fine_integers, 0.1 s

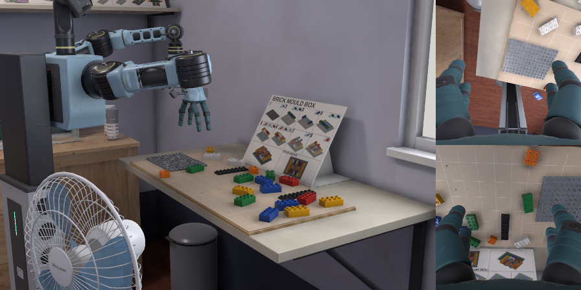R 382 -261 202, 0 0 -100, 21 98 0, 112, tips 19 -66 131, 19 66 131, -19 66 131, -19 -66 131. L 554 39 298, 0 0 -100, 0 -100 0, 112, tips 19 66 131, 19 -66 131, -19 -66 131, -19 66 131. Base. Camera -763 -1546 510, 68 70 -22, 71 -70 -1
38193,-26107,20214,3286,31243,-16,11170,1858,-6586,13115,1857,6574,13120,-1857,6575,13119,-1857,-6572,13120,55387,3868,29825,-31401,-25,24,11170,1856,6611,13104,1857,-6609,13103,-1857,-6609,13104,-1857,6615,13101,0,0,0

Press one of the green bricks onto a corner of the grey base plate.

38176,-26091,20232,3287,31236,-14,11170,1859,-6583,13117,1857,6567,13123,-1857,6567,13122,-1857,-6567,13123,55364,3861,29826,-31405,-35,12,11170,1856,6611,13104,1857,-6609,13103,-1857,-6609,13104,-1857,6615,13101,261,-2082,1011
